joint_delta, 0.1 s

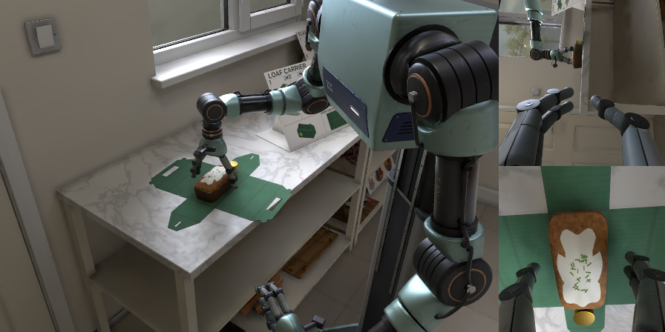R joints -13 34 111 33 -94 51, 352 -372 47, -1 0 -100, 77 -64 0, 126, tips 0 -72 146, 12 71 147, -12 71 147. L joints -15 8 62 108 -82 -133, 290 79 0, 27 -96 0, 0 0 -100, 24, tips 0 21 146, 12 -20 147, -12 -20 147. Torso joints 781. Base. Camera 451 734 748, -16 -84 -51, -98 18 1

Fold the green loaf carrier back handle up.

R514558532560474537480t500510499i500488500m500489500 L500500500500500500501t500500500i500500500m500500500 B500500500
